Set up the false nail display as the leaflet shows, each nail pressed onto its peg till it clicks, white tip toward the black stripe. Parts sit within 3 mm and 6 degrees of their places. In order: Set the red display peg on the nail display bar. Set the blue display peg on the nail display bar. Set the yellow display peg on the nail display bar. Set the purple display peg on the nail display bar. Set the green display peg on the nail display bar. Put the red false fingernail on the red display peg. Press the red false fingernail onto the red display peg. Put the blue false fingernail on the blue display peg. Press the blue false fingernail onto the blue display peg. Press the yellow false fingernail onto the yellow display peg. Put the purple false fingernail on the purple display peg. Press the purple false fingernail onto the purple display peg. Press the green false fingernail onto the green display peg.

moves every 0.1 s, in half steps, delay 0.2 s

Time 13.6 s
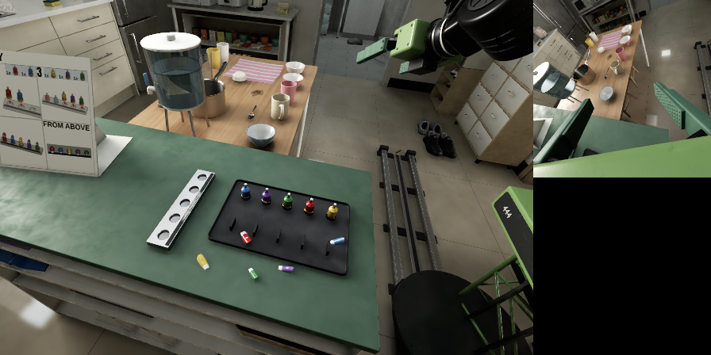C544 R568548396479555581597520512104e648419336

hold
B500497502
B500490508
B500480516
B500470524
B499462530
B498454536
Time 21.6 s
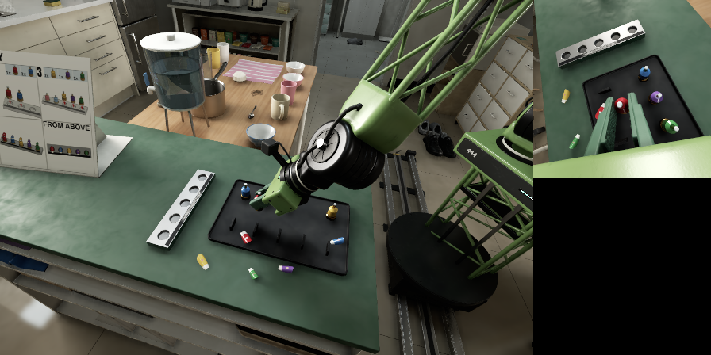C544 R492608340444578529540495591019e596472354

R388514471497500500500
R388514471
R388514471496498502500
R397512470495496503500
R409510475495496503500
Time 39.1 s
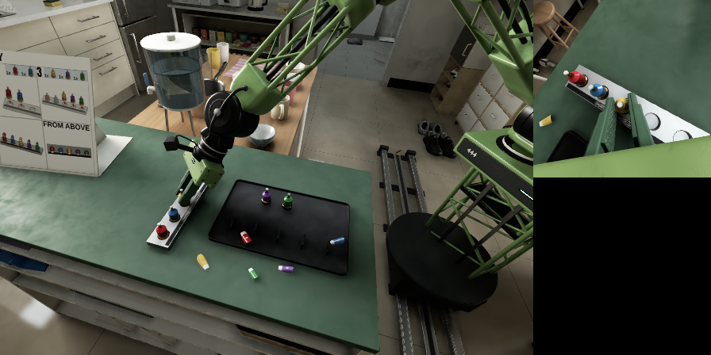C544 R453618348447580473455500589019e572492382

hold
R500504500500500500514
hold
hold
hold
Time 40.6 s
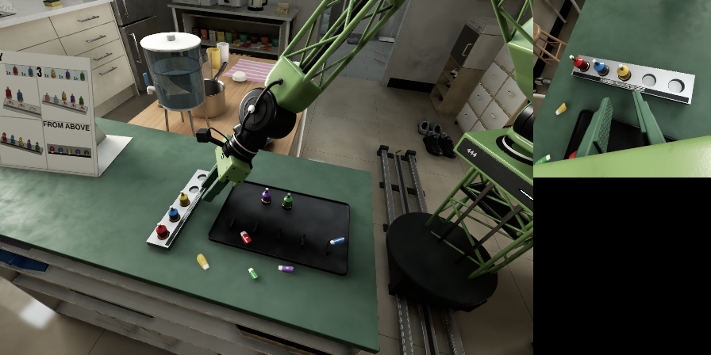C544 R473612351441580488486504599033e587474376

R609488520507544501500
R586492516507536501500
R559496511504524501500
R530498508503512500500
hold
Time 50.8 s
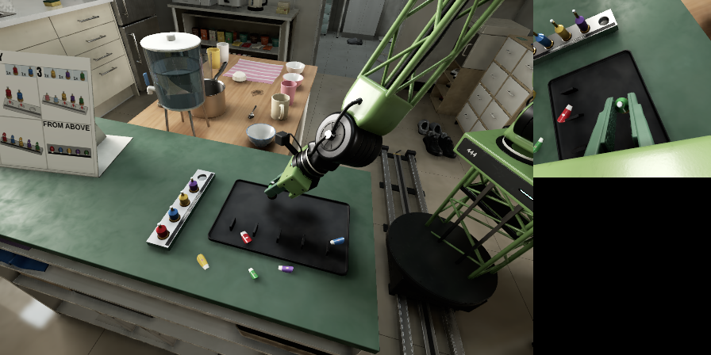C544 R501614359447581524538498592019e594469367

R391496538499490502500
R391500538497488503500
R398498537499488504500
R409498530500490506500
R438504521499492504500
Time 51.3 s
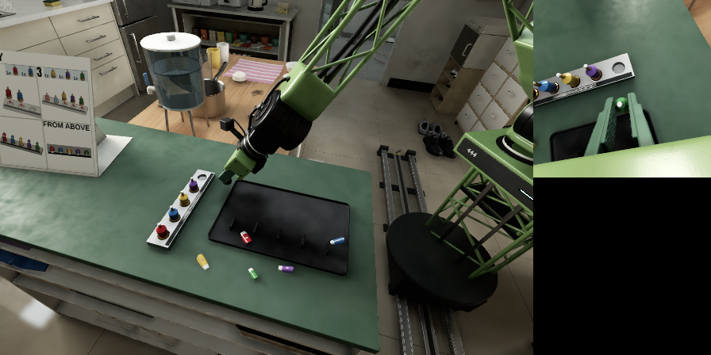C544 R471615370445581518530499596019e581479378

R464508511
R485504505500498503500
hold
hold
hold
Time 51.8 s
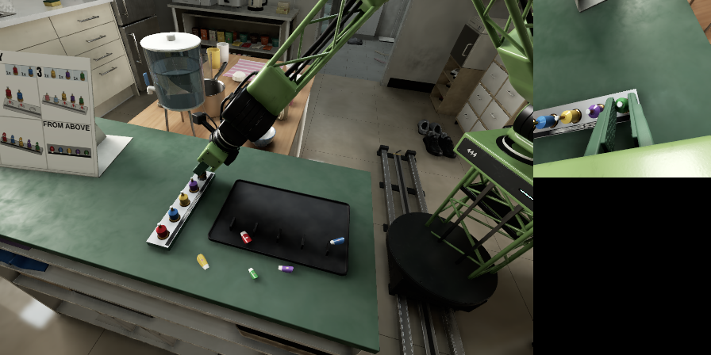C544 R459616374442580515525500597019e577484381

hold
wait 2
R500504500
R500508500
R500514500
R500516500
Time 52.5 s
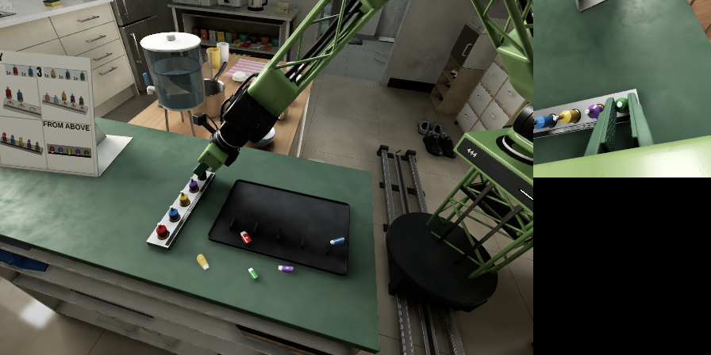C544 R459617374442580515525500597019e577485381

R500514500
R500510500
hold
hold
R500500500
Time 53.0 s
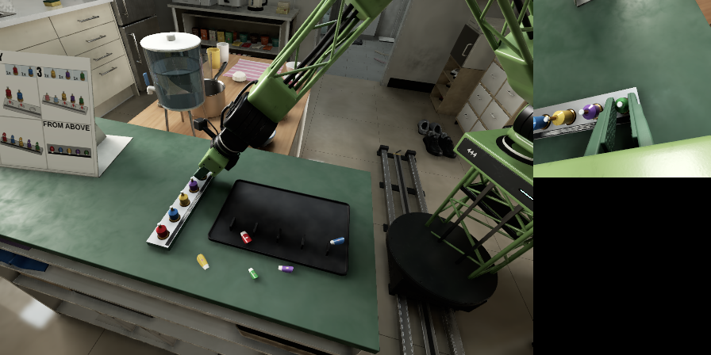C544 R459619374441580515525500597019e575486381

hold
hold
hold
R500500500500500500514
hold
hold
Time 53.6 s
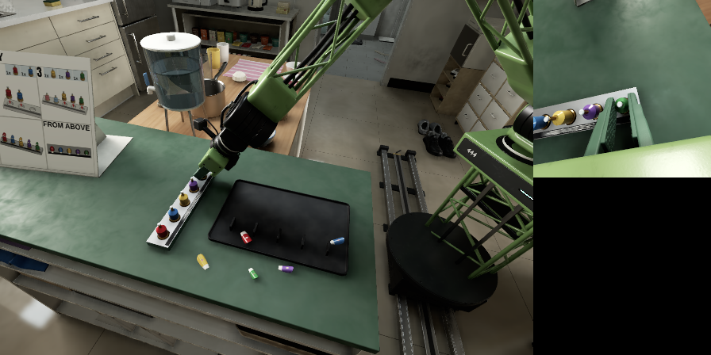C544 R459619374442580515525500597022e575486381

hold
R500492500
R500474500
R505460494498502499500
R513462482495510496500
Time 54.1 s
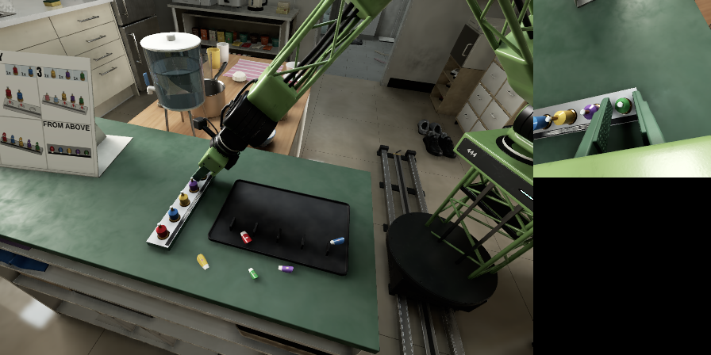C544 R459617374442580515525500597033e576485381

R527478465494522492500
R545498444489534485500
R559510427483542480488
R565516421480546477500
R567520418478546473500
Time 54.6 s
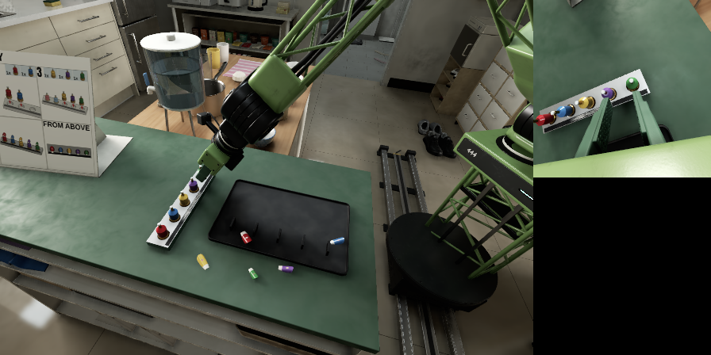C544 R468612362454587520548505588030e581481372

R570518415475546468500
R570518415472544465500
R566516417470538467500
R556514425472532468500
R538514449481522476500
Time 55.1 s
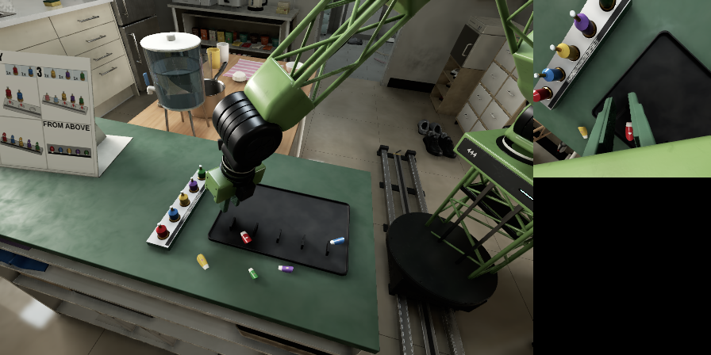C544 R489617337490599507582504557021e582484363

R521514473489512485500
R509510489494506492500
R501504498497502497500
hold
hold
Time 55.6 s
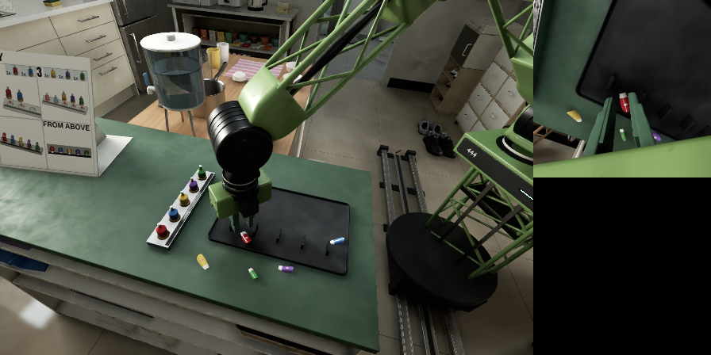C544 R493620331500600500587500549021e580487362

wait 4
R500504503
R499510504
R499512504
R499510502
R500510500
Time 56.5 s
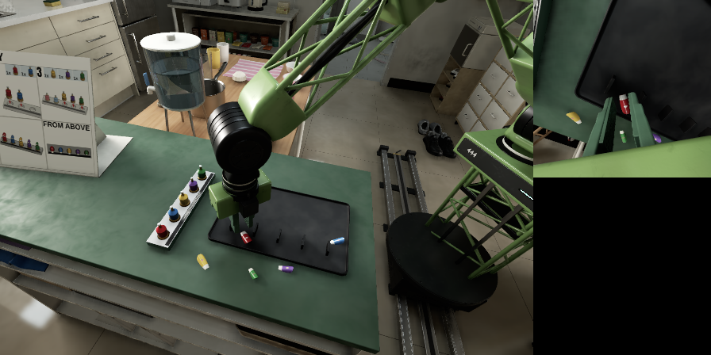C544 R492621332500600500587500549021e579488362

R500512500
R500512500
R500510500
R500510500
R500510500
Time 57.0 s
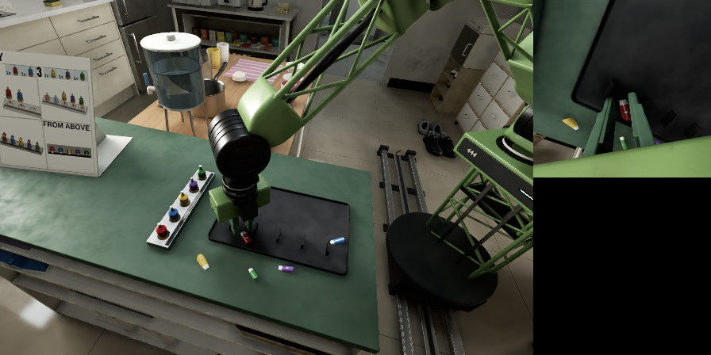C544 R492625332500600500587500549021e578490362

R500510500
R500506500
hold
hold
hold
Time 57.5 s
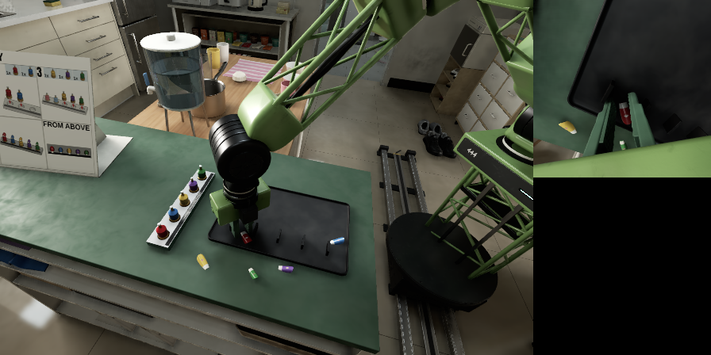C544 R492626332500600500587500549021e578490361

hold
hold
R500502500
hold
R500502500500500500490
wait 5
R500476500
R498452499500504500500
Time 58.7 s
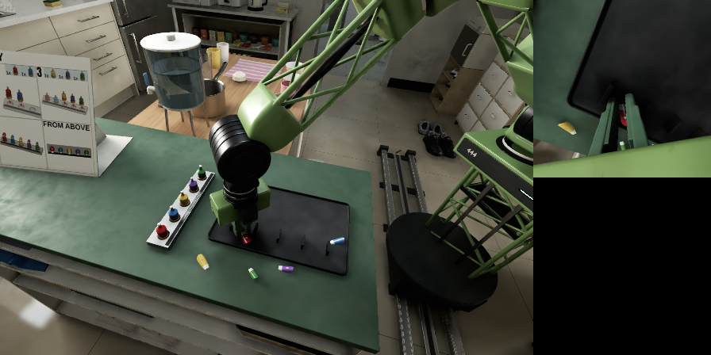C544 R492626332500600500587500549013e578491361

R493452499501516498500
R484472497501532496500
R473488495501550496500
R467488496502564494500
R463492494502570494500
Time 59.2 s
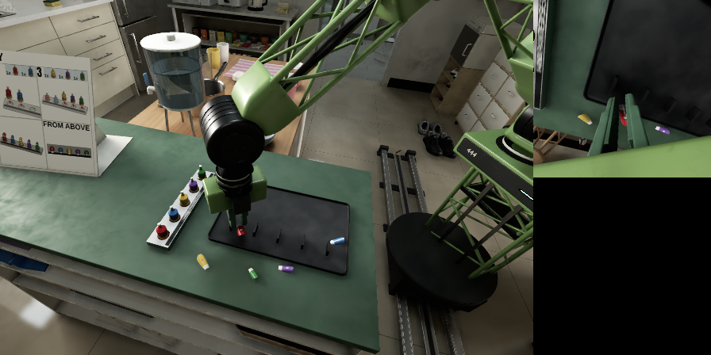C544 R489617331502600500596498527013e578489362

R461492493502572494500
R462490492504572493500
R461492493505570494500
R461492493505570494500
R462490492505572494500
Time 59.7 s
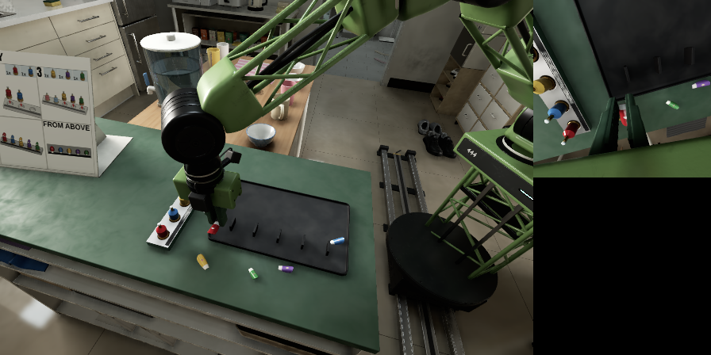C544 R478614330509600500591492460013e571500362

R461492493507572495500
R461492493507570495500
R461492493507570495500
R461492493507570495500
R461492493508570497500
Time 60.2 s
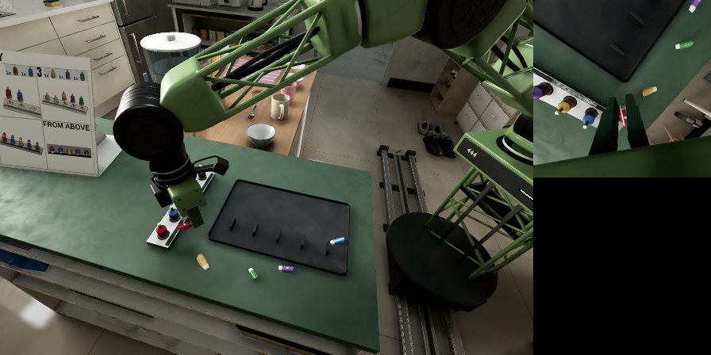C544 R468611328514599498544492411013e564514362

R461492493508568497500
R462492492507564498500
R465496494507556498500
R477504496504538498500
R488512498500520500500
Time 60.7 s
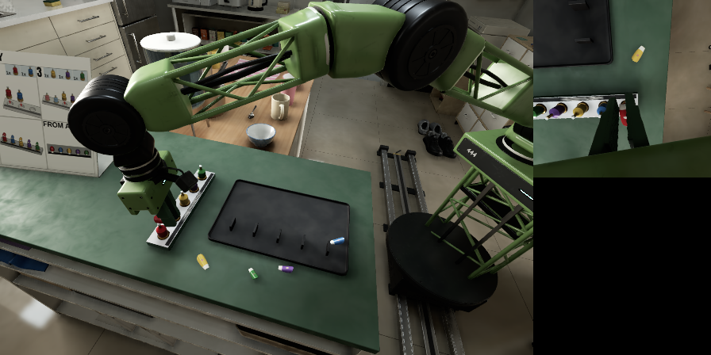C544 R457609326515599497484499401013e557531361

R496508499500508500500
hold
hold
hold
hold
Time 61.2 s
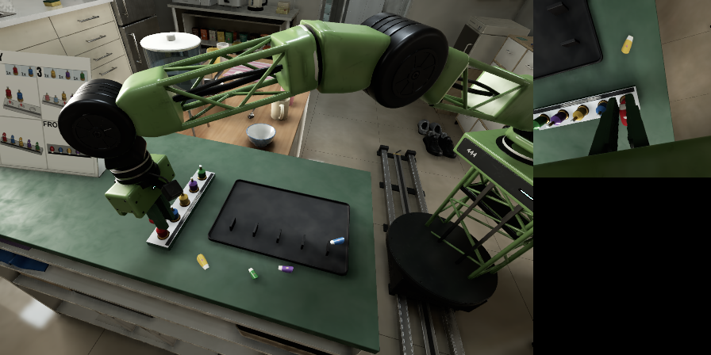C544 R456610326516599496474500403013e556535361

hold
hold
R503504500498496499500
R504510498498492496500
R504512498498494496500
R501512498
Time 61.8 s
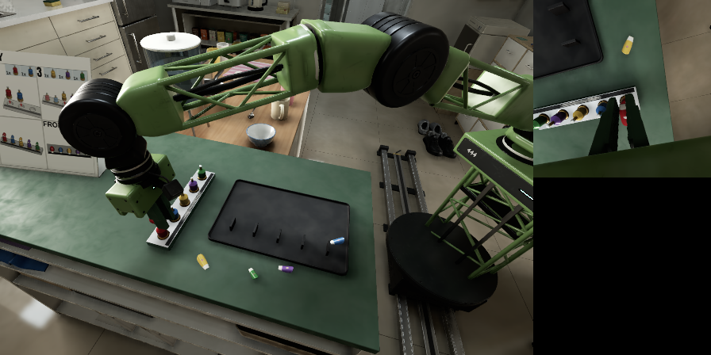C544 R456611326516599495477499403013e555536361

R502506501500498500500
R500506500500500500510
R500504500500500500500
R500502500
hold
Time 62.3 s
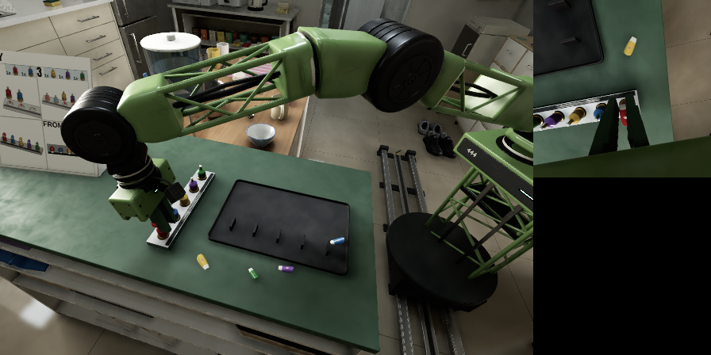C544 R456613325518598495479499402023e555537361

hold
R500494500
R500490500
R500486500
R500490500
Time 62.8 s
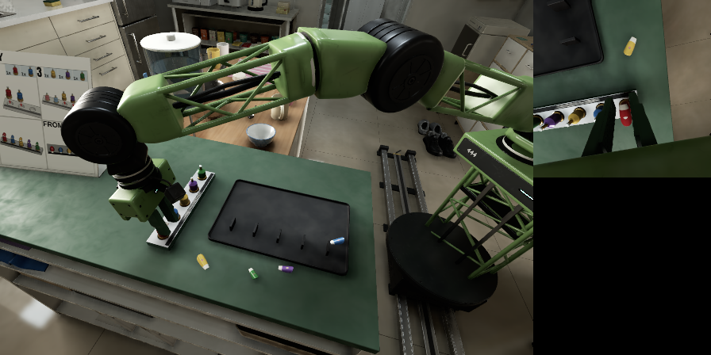C544 R456612325518598495479499402023e555537361

R500494500
hold
R500500500500500500477
hold
hold
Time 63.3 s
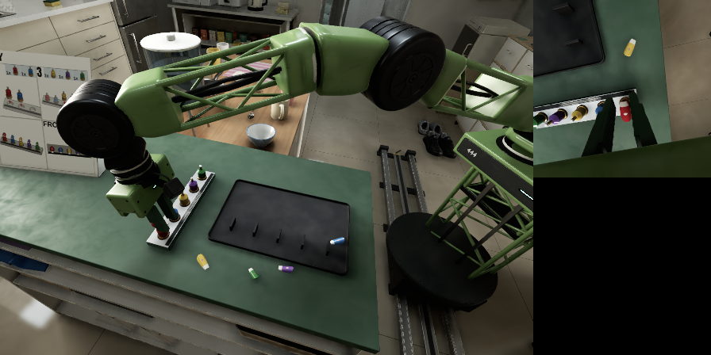C544 R456611325518598495479499402023e555536361

hold
hold
hold
R497502500500500503500
R493504502502500507500
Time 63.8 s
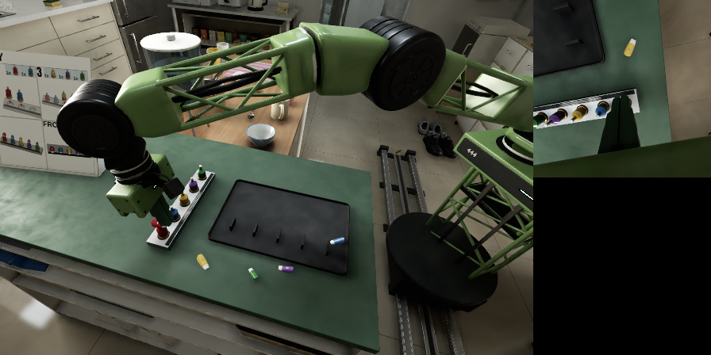C544 R456610325518598495479499402000e555536361

R486504504504500514500
R478506505505500522500
R478508505505500522500
R483512504504500517500
R489514504
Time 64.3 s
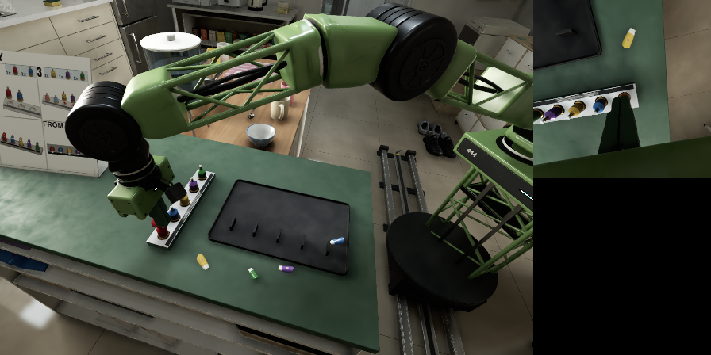C544 R453612326505600498479499402000e558528361

R496512502502500504500
R499516502
R500518500
hold
hold
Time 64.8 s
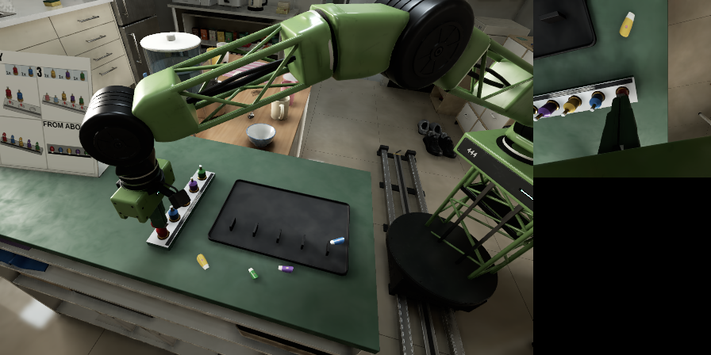C544 R451613327499600500479500402000e559526360

R499508502
R502498501
R510490501500498497500
R526484501501496493500
R560490501502494486500
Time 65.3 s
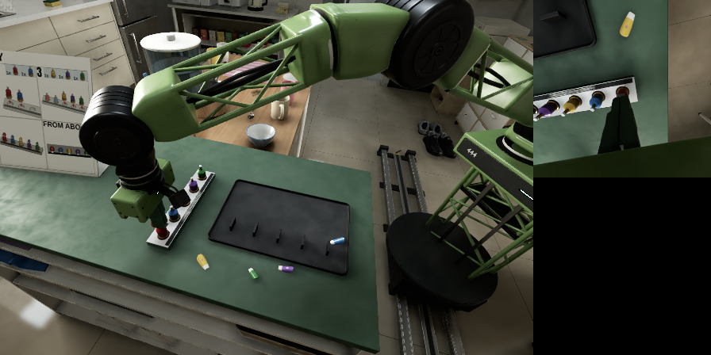C544 R451613327500600500479500402000e560525360

R594500501503490481519
R615504504503488479500
R624506503502486476500
R628508501501484474500
R629506500501486474500
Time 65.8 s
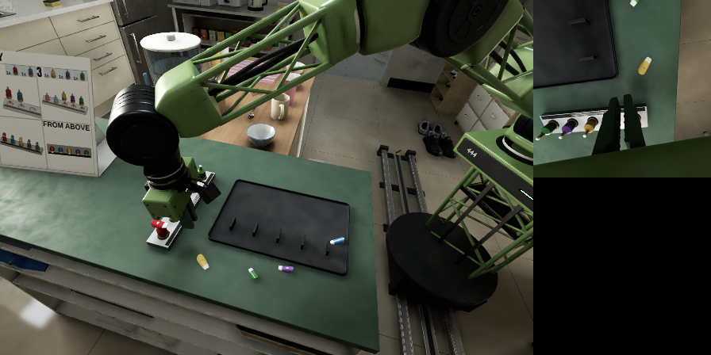C544 R474612327515599502488504401019e568507360

R629506502501486474500
R628506504499486476500
R628504501499486476500
R628504501499486476500
R628506501499486476500
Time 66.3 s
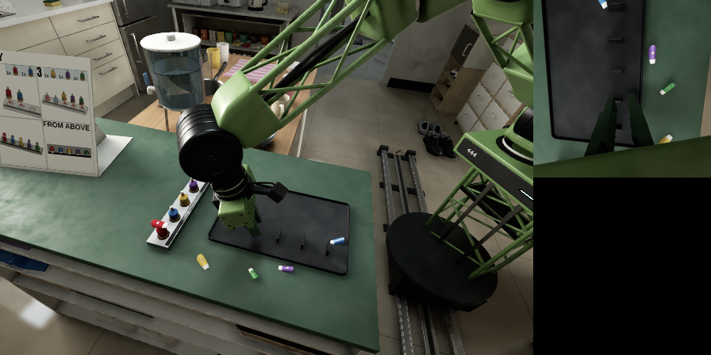C544 R509615328535593505503505400019e579491357

R625506504498486477500
R619506502498488477500
R604504502498490480500
R572508501499492486500
R541512501499494492500
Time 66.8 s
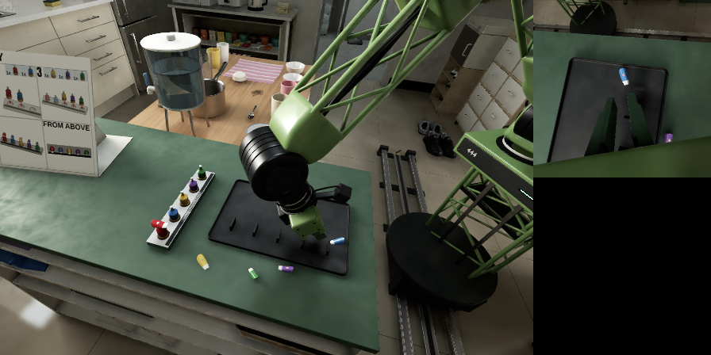C544 R543616328552585510516501401019e587482354

R518508500
hold
hold
hold
hold
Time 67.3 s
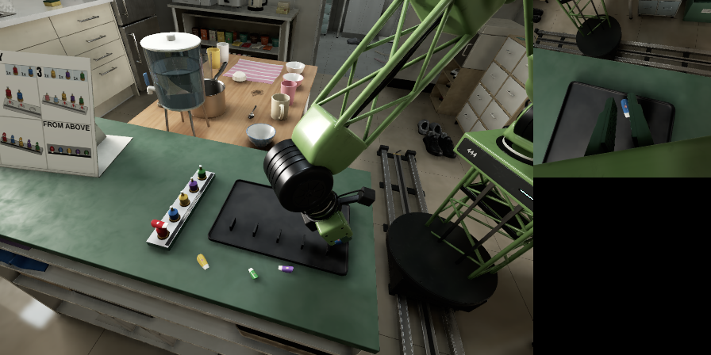C544 R551618328556582511520500402019e588482353

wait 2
R498508499
R498518499
R498524499
R501526498500502500500
R500520500
R500512500
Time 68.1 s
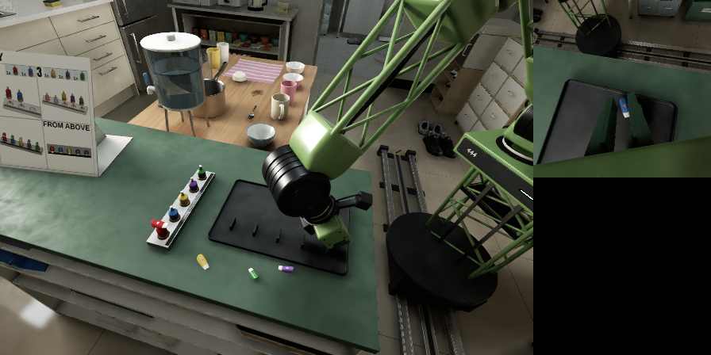C544 R551622328556582511519500402019e586485352

R500504500
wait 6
R500502500
R500502500500500500491
hold
hold
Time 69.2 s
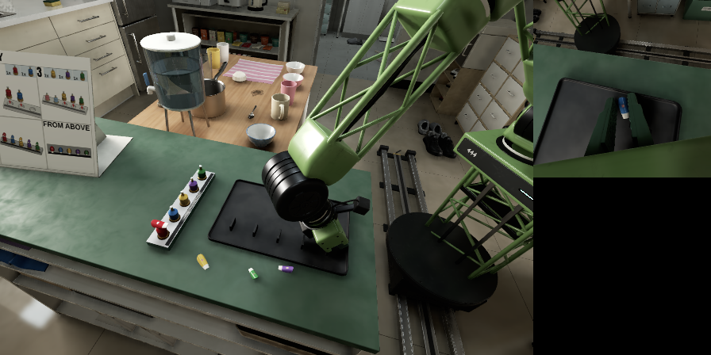C544 R551624328556582511519500402014e585485352

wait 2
R500502500500500500497
R500502500500500500497
R500500500500500500497
R500500500500500500497
R500496500500500500497
R500476500500498500497
R494456500499496502497
R479458503492486506500
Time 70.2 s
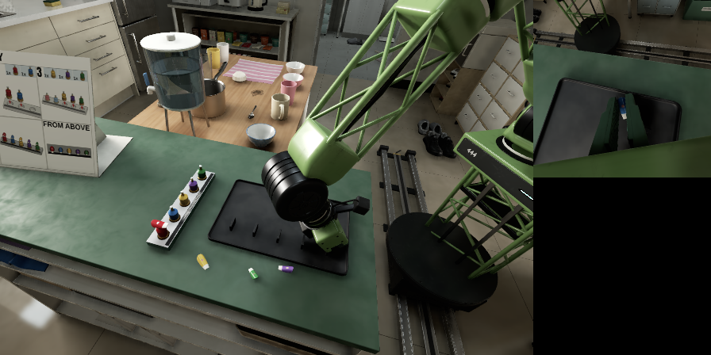C544 R551622328556582511519500402013e586484352

R459476505484472510500
R434488507476456513500
R414494508472442518500
R406496512472436521500
R404496510473432522500
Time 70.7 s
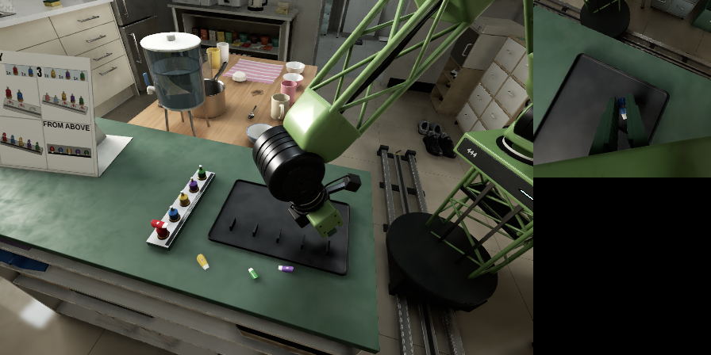C544 R537615329543589512551487415013e588481355

R403496512477430520500
R403496512480428520500
R403496512485428521500
R404494510489428519500
R403494509492426519500
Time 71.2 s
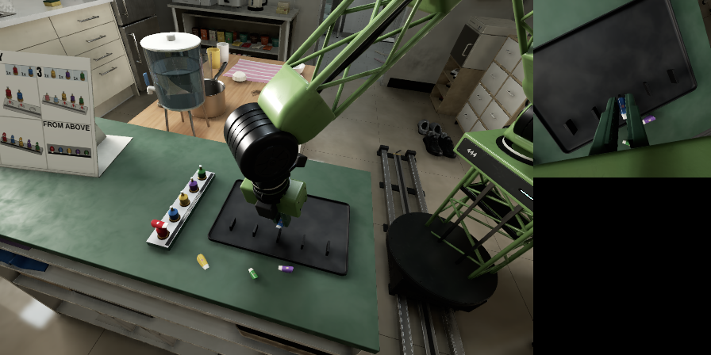C544 R510614333517598513594487468013e585482358

R402494511494426519500
R403492512500426518500
R404494510503426518500
R403492509506426518500
R403492509510426519500
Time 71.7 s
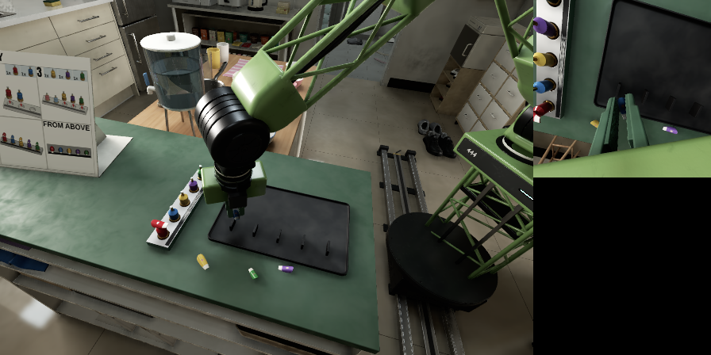C544 R484611336492599513592502538013e581487360

R404492510513426519500
R406490512516426519500
R410490510517432517500
R421496506518442516500
R446502504514460512500
